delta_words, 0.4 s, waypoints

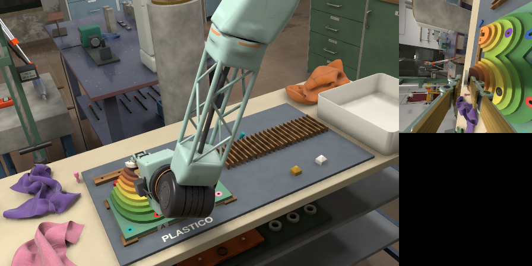R -211 609 859, -42 36 83, 16 93 -32, 24. Camera 751, -5 52 85, 100 9 0

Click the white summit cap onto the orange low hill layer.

R right 1 up 6 near 1 tipnear 16 tipright 8
